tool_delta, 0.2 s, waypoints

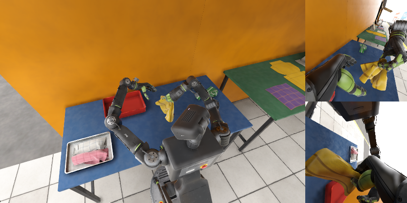R 104 809 739, -58 74 33, -51 -2 -86, 0, tips 16 32 123, 21 47 125, 2 47 125, -12 47 122, -28 86 110. L -21 796 791, 61 70 -37, -51 -1 -86, 87, tips 15 4 124, 21 -98 126, 4 -98 125, -13 -98 121, -27 -96 106. Base. Camera 1909, -1 74 67, 100 2 0

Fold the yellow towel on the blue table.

R500500500500500500499t503530487i497482490m503491495r500500500 L514484513501496501499t500500500i500500500m500500500r500500500l500498500 B500500500
